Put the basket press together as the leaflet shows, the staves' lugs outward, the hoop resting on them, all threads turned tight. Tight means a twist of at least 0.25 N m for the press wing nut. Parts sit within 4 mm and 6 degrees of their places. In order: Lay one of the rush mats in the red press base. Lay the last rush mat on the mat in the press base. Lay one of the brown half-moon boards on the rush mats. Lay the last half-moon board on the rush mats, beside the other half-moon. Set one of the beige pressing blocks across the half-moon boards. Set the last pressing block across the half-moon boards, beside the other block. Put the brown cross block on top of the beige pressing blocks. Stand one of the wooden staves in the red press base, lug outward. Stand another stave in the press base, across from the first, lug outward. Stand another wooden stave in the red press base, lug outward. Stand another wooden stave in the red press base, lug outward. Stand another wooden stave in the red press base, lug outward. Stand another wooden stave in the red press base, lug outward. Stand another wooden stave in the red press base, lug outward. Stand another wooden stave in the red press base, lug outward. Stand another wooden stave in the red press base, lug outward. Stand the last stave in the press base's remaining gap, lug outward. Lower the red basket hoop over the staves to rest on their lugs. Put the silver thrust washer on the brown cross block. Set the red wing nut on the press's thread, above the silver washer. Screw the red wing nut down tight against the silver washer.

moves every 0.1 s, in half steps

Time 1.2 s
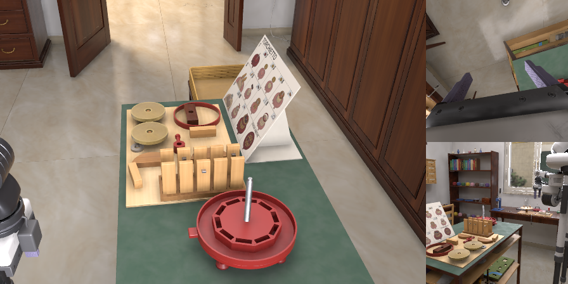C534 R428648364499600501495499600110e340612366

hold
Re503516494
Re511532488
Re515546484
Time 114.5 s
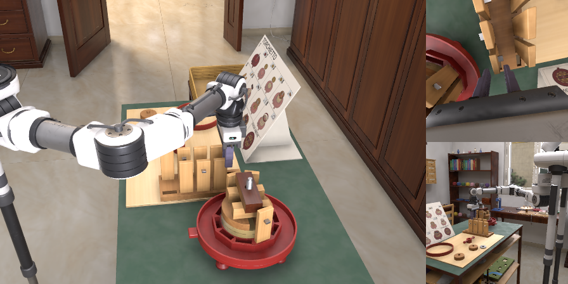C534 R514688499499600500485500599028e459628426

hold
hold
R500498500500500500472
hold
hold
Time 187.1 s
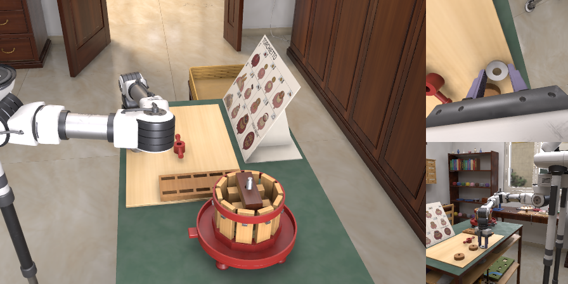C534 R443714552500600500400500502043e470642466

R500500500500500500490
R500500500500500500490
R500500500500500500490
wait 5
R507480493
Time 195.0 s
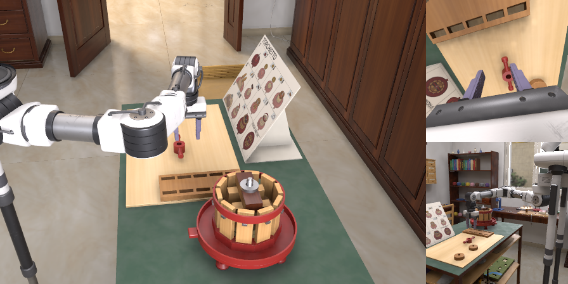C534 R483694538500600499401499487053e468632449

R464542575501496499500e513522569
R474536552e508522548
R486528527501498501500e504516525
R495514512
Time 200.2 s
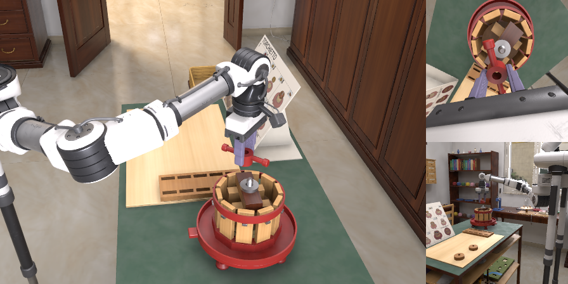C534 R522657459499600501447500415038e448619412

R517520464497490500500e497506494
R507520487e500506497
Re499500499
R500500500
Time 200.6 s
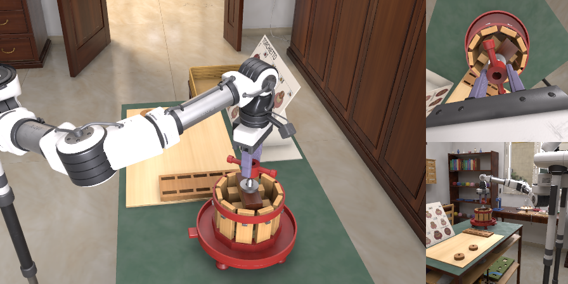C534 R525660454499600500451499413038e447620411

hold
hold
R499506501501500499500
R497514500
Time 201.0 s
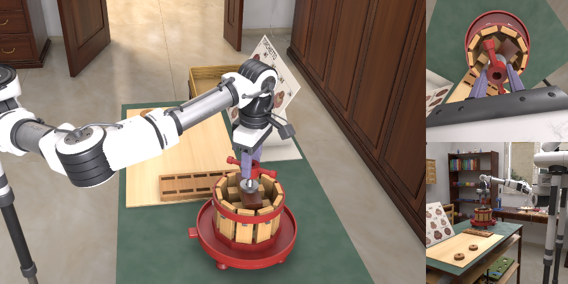C534 R525661454500600500451500413038e447620411

R497514497
R499512499
R499510499
R500508500
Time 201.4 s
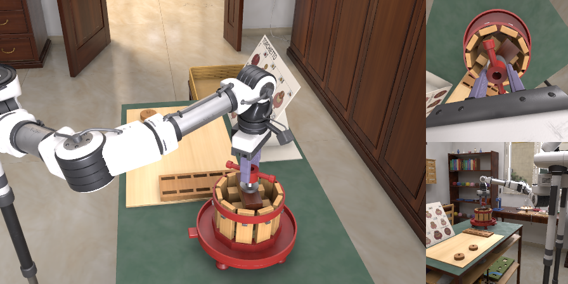C534 R524664453500600500451500413038e447622410

R500504500
hold
hold
R499500501500528500500
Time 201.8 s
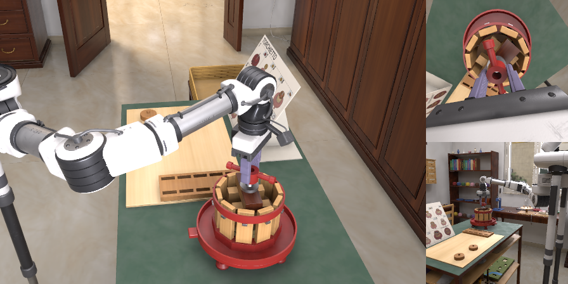C534 R525664453500600500450500414038e447623410

R499500501500558500500e496492499
R497500500500584500500
R497500500500600500500e494488497
R497500500501610499500
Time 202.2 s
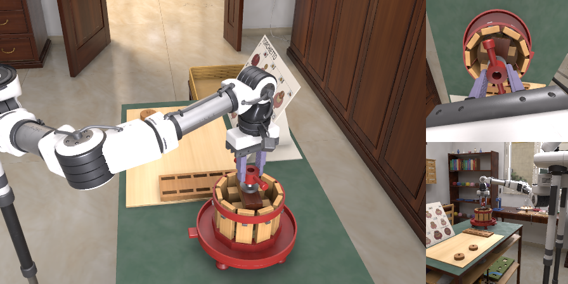C534 R525664453499600500408499460038e447621410

R497500500501604499500e494488497
R497496500500566500500
R497492500500526500500
R496490499
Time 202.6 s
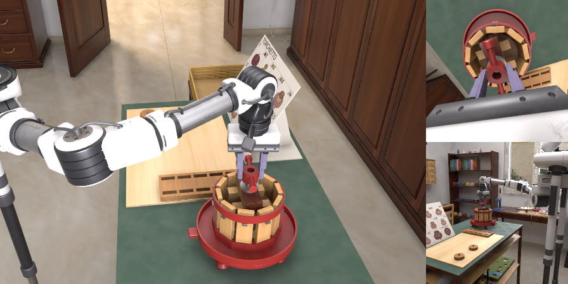C534 R525664453499600499400499498038e446619410

hold
hold
R497496500
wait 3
R500498500
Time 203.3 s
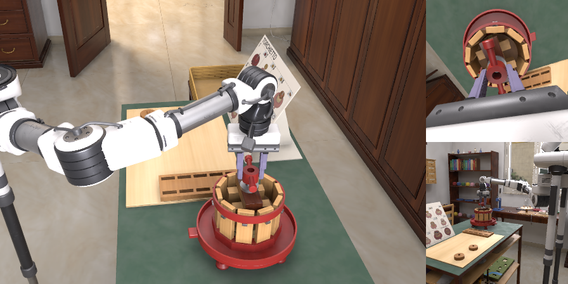C534 R525664453499600499400499499038e447619410

hold
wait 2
R500500500500500500540
R500500500500500500540
R500500500500500500540
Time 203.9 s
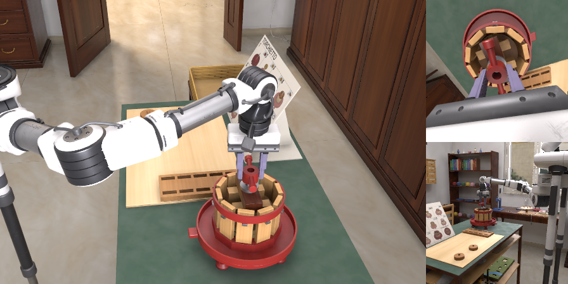C534 R525664453499600499400499499038e447620410

R500500500500500500540
R500500500500500500540
R500500500500500500540
R500500500500500500537
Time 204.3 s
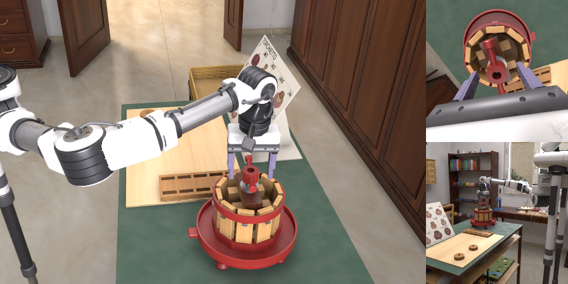C534 R525664453499600499400499499086e447620410

hold
hold
hold
R491498495
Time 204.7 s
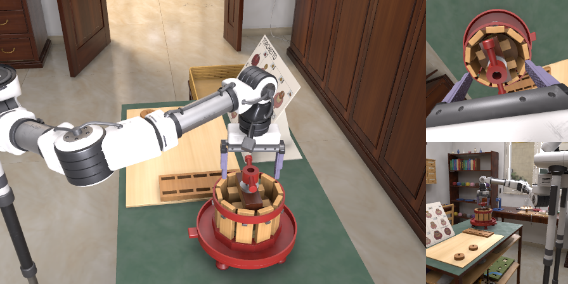C534 R525664453499600499400499499110e447620410

R463494469500496500500
R435492446501492501500
R427494446501490501500e432500438
R432498465501490501500e440498450
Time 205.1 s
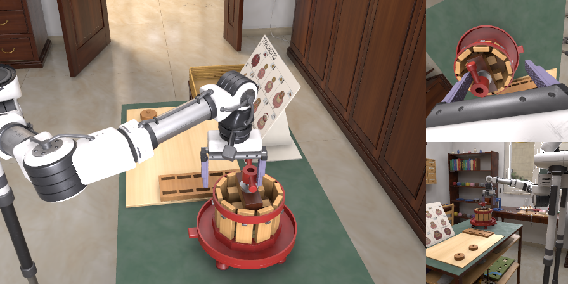C534 R513663444500600500400500493110e437620400

R436502490500490500500e450496462
R437500513500492500500
R449500538501492501500
R468500552500490503500
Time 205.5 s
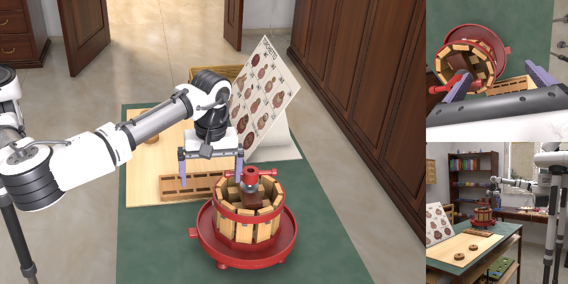C534 R501663448500600500401500487110e429620394

R493502561500490503500
R517502559500490500500e540494531
R540502548500490500500e548496539
R558500529500492500500e547498541
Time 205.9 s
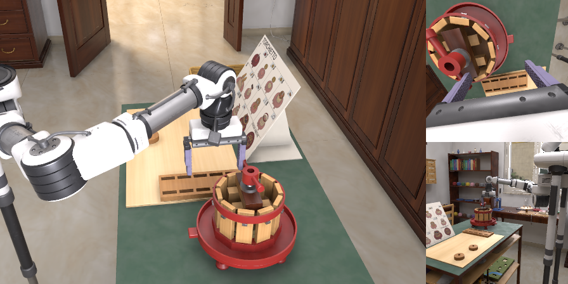C534 R506663459499600500402499480110e436619400

R567502504500492500500e543504536
R566502479500490500500e528504526
R552502455501490499500e510502509
R534502439500492497500
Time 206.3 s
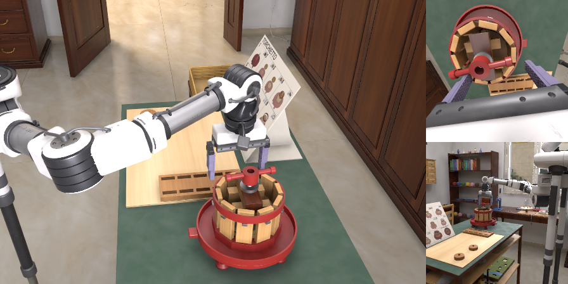C534 R518664454499600500404499473110e443620406

R511500429499492499500
R489500430500492500500
R464500442500492500500
R446502461500492500500e447500457
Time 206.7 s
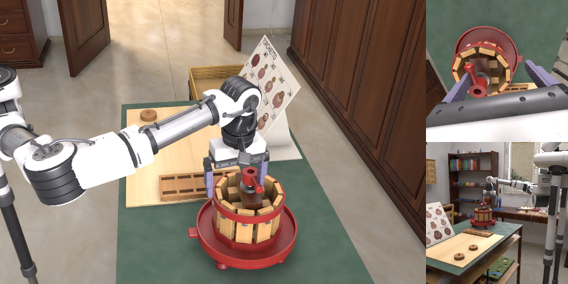C534 R514664441499600500405499468110e437622400

R437502486500492500500e450498462
R437500510500490500500e461498472
R448500533500490500500
R464500551500490500500
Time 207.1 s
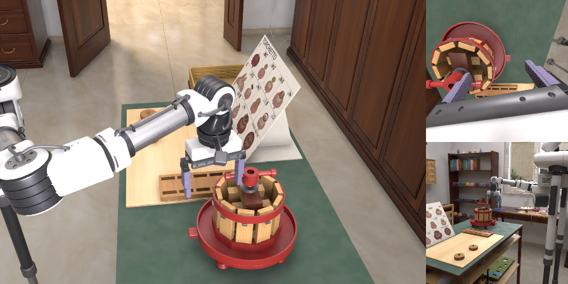C534 R503664443500600500408500462110e428621394

R490502561500490503500
R514502562500492503500
R538502551501492501500e545492536
R555502534500490500500
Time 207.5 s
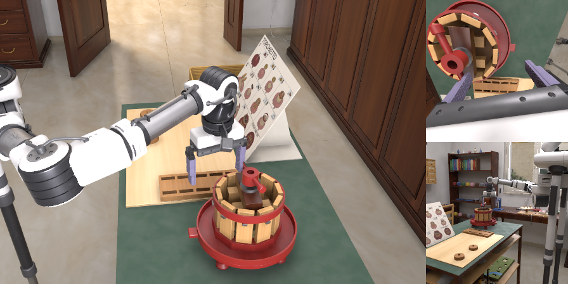C534 R507664455499600500410499456109e435621399

R565502509500490500500
R567502486501490499500
R558502458500492497500
R540502442499492499500e503500503
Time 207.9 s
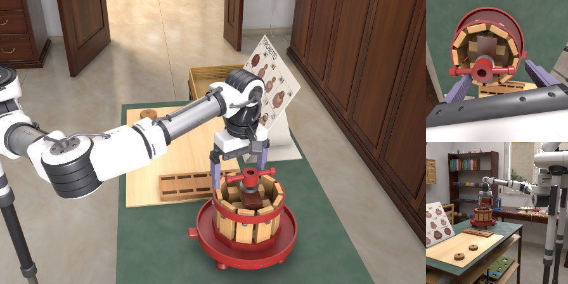C534 R519665450499600500414499450110e442622405

R517500431499492499500e484498485
R494500429499492499500e469500472
R469500439500492500500e459506462
R450502457500492500500e452506458
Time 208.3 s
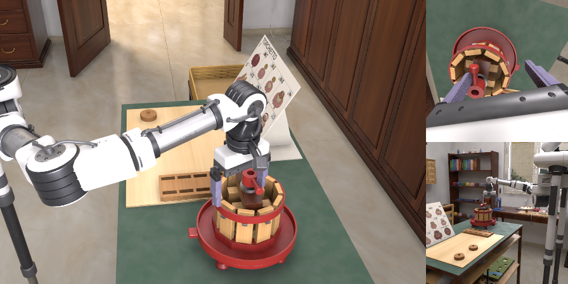C534 R516665437499600500417499444110e437622400

R438500481500492500500e447500460
R438500505500490500500
R447500531500490500500
R461500548500492500500
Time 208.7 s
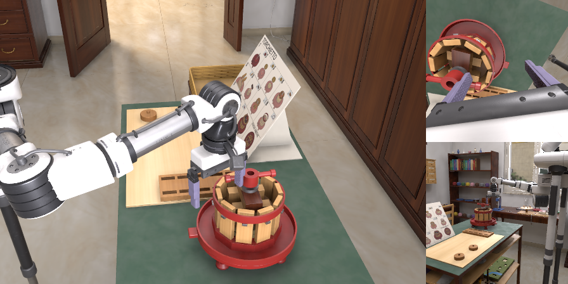C534 R505665440500600500421500439110e428623394

R484502562501490501500
R510502563500490503500e538496527
R535502554500490503500e550494538
R553502537500492500500e550496540
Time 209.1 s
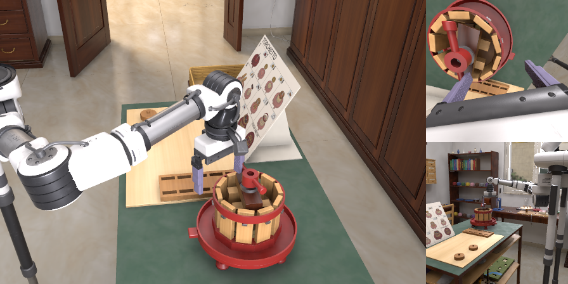C534 R508665451498600500425499434110e435622398

R564502510501490499500e543500536
R562500492501492499500e531500528
R539500487
R514500494499498499500
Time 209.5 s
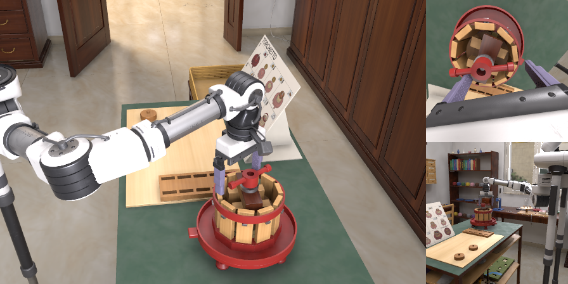C534 R518666451499600501428499431110e442622404

hold
hold
R520502478500498500500
R535502456500494500500
